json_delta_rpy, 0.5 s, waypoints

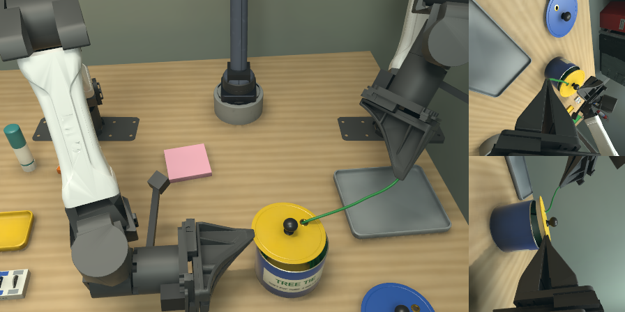R 375 6 943, -12 99 -7, -3 7 100, 0. L 300 225 986, 42 -40 -81, 60 -54 58, 1. Camera 716 -9 1442, -70 0 -71, 0 100 0

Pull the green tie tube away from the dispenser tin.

{"right": {"position": {"x": 1.5, "y": 1.3, "z": -7.6}, "rotation": {"roll": 0.7, "pitch": -0.3, "yaw": -0.4}}, "left": {"position": {"x": 3.0, "y": -2.2, "z": -18.2}, "rotation": {"roll": 0.6, "pitch": 0.2, "yaw": 0.0}, "grip": 0.00}}
